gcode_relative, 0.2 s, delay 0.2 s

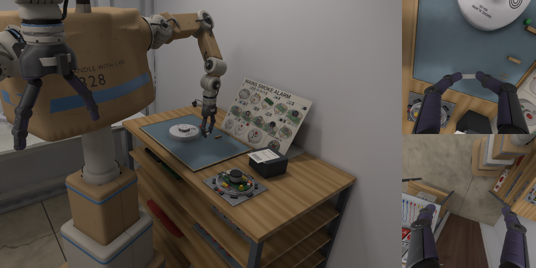R 291 -287 464, 0 0 -100, 0 100 0, 126, tips 0 -74 146, 0 74 147. L 133 497 92, 0 0 -100, -6 100 0, 24, tips 0 20 145, 0 -20 146. Base. Camera 761 -565 707, -47 76 -45, 83 55 5

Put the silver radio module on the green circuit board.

T1 G91 G1 X-0.3 Y-0.1 Z0.1
T2 G91 G1 X44.4 Y-28.4 Z3.5 A0.2 B0.0 C-4.0 S9.3
